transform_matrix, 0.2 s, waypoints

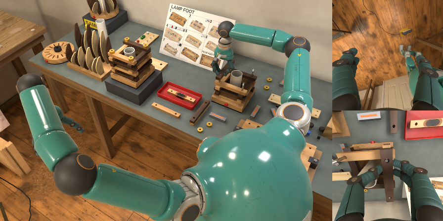R 518 -343 178, -1 0 -100, 92 39 -1, 18, tips 0 -18 145, 12 17 147, -12 18 146. L 401 457 358, 0 -1 -100, 0 -100 1, 126, tips 0 75 145, 12 -74 147, -12 -74 147. Base. Camera -316 449 1112, 60 -34 -73, -53 -84 -5
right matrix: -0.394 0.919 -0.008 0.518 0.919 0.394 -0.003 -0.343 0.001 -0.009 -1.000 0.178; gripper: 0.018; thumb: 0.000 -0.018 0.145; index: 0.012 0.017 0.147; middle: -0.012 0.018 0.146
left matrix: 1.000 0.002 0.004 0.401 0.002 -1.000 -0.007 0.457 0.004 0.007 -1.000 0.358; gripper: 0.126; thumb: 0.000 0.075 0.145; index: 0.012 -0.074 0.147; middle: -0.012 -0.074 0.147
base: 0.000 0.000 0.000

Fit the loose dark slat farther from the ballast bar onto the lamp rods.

right matrix: -0.394 0.919 -0.008 0.518 0.919 0.394 -0.003 -0.344 0.000 -0.008 -1.000 0.174; gripper: 0.004; thumb: 0.000 0.001 0.136; index: 0.012 0.001 0.141; middle: -0.012 0.003 0.140
